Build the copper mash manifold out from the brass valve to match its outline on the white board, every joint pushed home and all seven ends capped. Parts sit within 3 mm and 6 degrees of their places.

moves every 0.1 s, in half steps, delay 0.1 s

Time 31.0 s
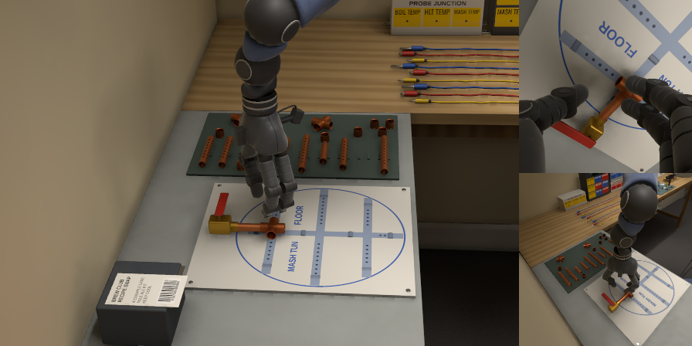C531 R493709590500600499560500420040t500468676i515531678m485531678e587579631

R499496623501440503500
R500498621502438501500e529510534
R500498621502438501500e525520537
R499500623502440501500e523520533
R500500616501444503500e521532537
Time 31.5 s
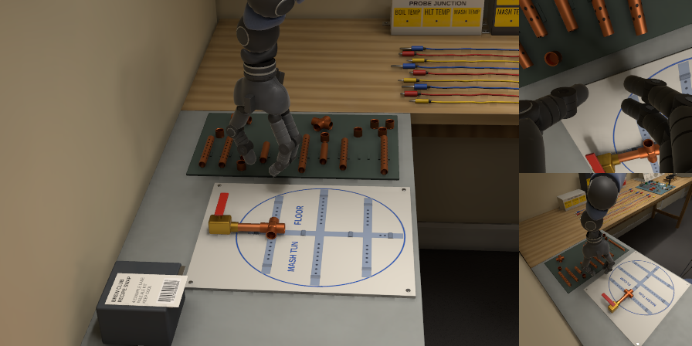C531 R492709619499600499591500459040t500468676i515531678m485531678e595579639

R501500606502450501500e519556545
R500498582502464501500e513558539
R499498556502482501500e504540523
R499498527
hold
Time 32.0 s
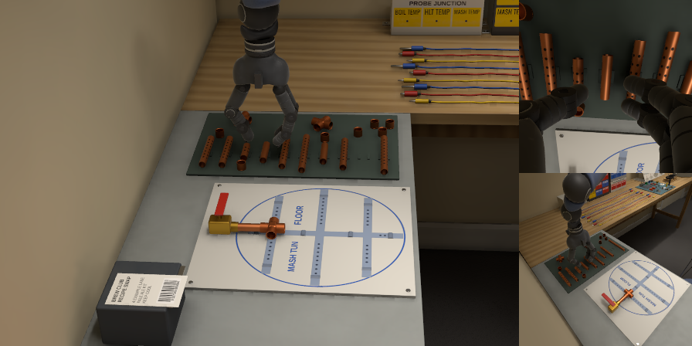C531 R492709642499600498599501490040t500468676i515531678m485531678e599589647

R502496496
hold
hold
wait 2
R500498496
hold
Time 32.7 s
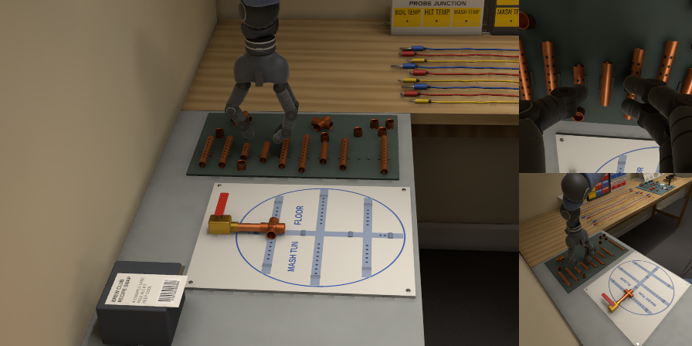C531 R492709643498600499599501490040t500468676i515531678m485531678e599588647

R500496496
hold
hold
R501502498t500506501i500492500m500492500
R501506498t500501500i500498499m500498499
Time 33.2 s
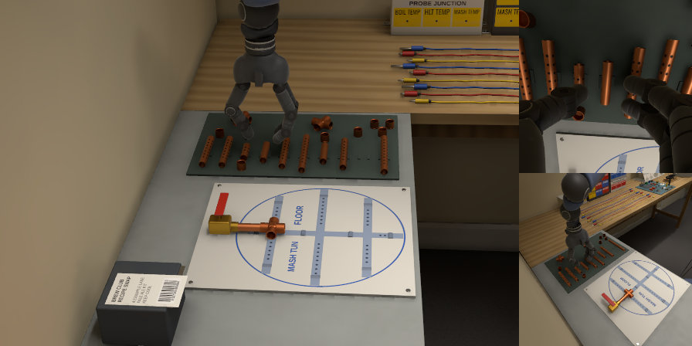C531 R492709642498600499599501490040t500468676i515531678m485531678e599588647

R501506498501500498500t500506498i500494498m500494498
R501504498t500503500i500496500m500496500
R501506498t500504501
R503508499t500502501i500497501m500497501
R501518498503502499500t500504500i500496500m500496500
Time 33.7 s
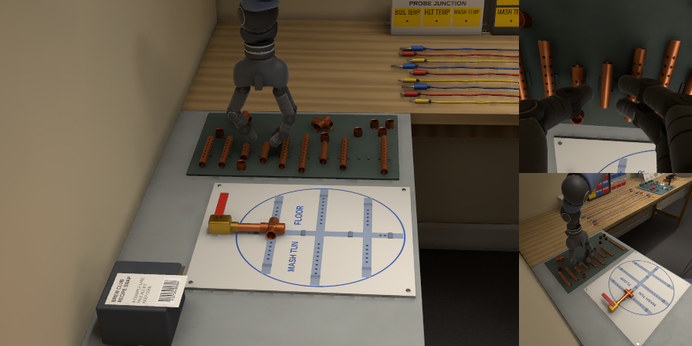C531 R492712643499600499599501490026t500475677i515523678m485524678e598590647

R501528498t500507498i500494498m500494498
R499528497t500515495i500488496m500488496
R501516498t500502500i500498500m500498500
R501504498t500505499i500496499m500496499
Rt500493503i500506502m500505502
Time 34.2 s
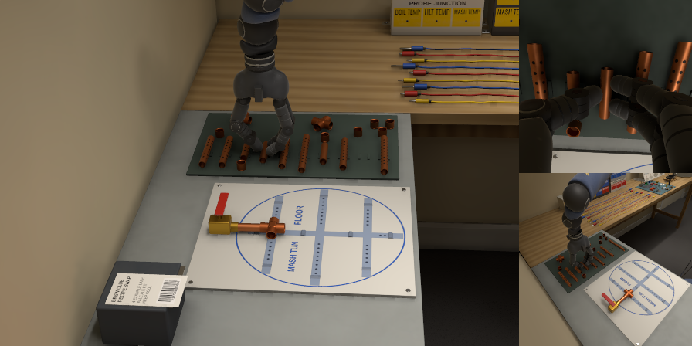C531 R492717643500600500599500489009t500484675i515515677m485516677e597593647

hold
Rt500494502
Rt500503501i500497501m500498501
Rm500496500
Rt500505500
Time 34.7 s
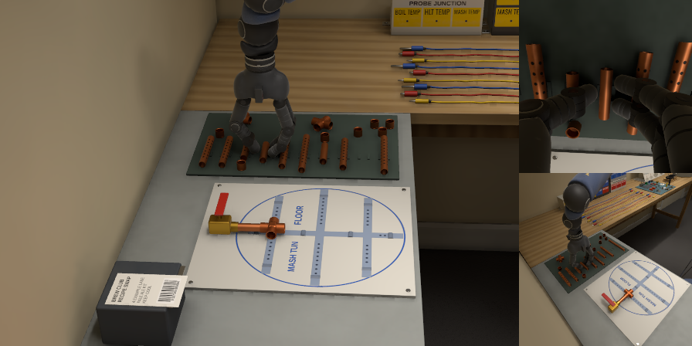C531 R492718643500600500599500489015t500481677i515518678m485518678e597593647

Rt500506500i500495500m500495500
Rt500501499i500494499
Rt500502499i500498499m500499500
Rm500500499
Ri500500499
R500498496
R500498488
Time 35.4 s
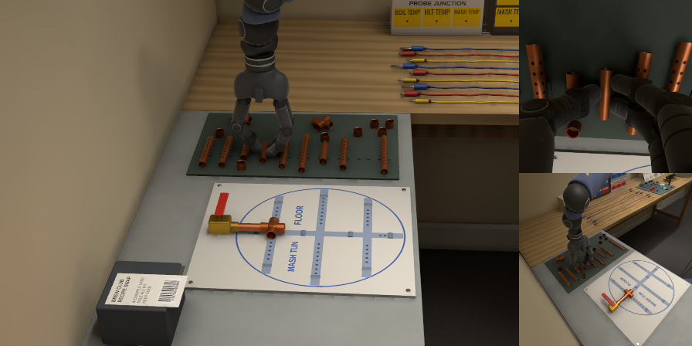C531 R492717643500600500599500489010t500484677i515516678m485516678e597593647

R499498477
R495498459
R495498447
R496498450
R497498464500504500500
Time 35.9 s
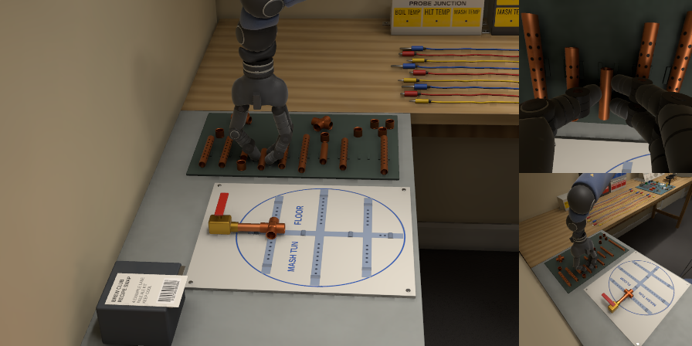C531 R491718632500600501599501488010t500484677i515516678m485516678e595593646

R496498477498520499500
R495498488498538499500
R496498491500556500500e490522501
R495498488500566500500
R495498484500572500500
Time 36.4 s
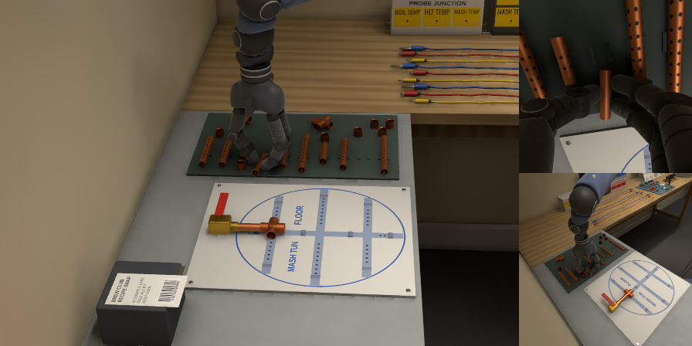C531 R490717630500600500588500453010t500484677i515516678m485516678e594596646

R495498484501574498500
R495498484501574498500
R494498483500572500500e488510493
R494498483500574500500e488498489
R494496483500574500500e486510492
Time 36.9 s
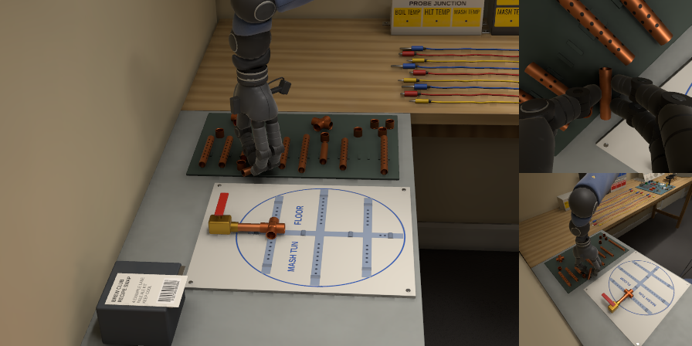C531 R488717625500600500534500406009t500484677i515516678m485516678e592600646

R493498484500572500500e486510492
R493498487500566500500e488498489
R497498489500550500500e489502491
R499498493500532500500e494512499
R499498497500516500500
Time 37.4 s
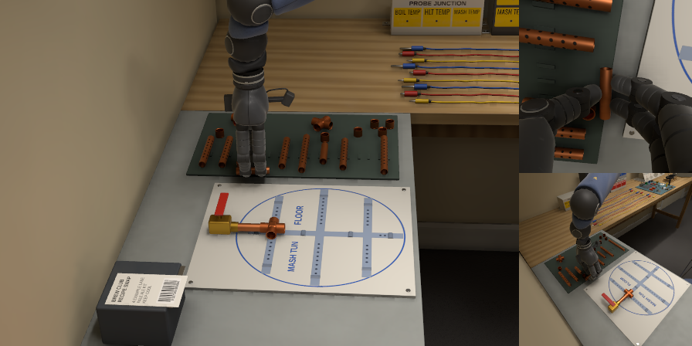C531 R487717623500600500491500400009t500484677i515515678m485517678e590600645

hold
hold
hold
R501500494507498499500t500501500m500499500
R501500494514496499500t500501500m500500501
R500500491522492498500t500498500i500502500m500502500
